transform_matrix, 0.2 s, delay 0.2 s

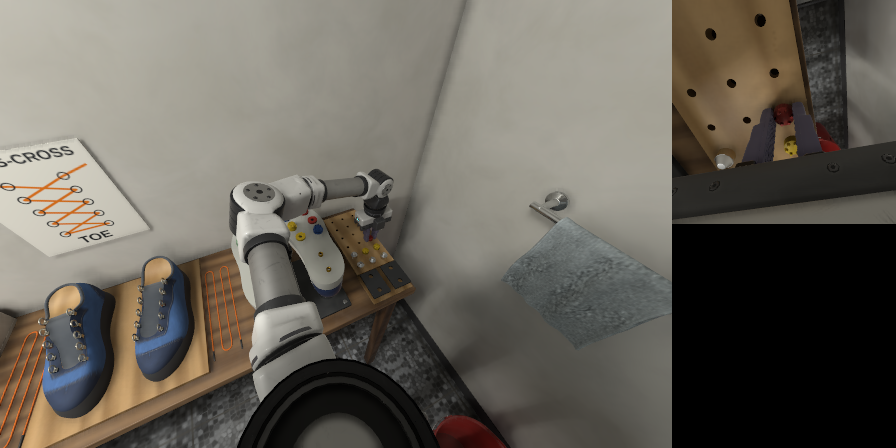R 801 -104 14, 0 0 -100, 44 -90 0, 20. Base. Camera 251 2 639, 70 1 -72, 2 -100 0
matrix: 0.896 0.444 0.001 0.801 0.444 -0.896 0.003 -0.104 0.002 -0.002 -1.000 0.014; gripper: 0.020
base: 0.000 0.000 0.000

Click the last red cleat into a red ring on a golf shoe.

matrix: 0.896 0.443 0.002 0.801 0.443 -0.896 0.002 -0.104 0.003 -0.001 -1.000 0.031; gripper: 0.000
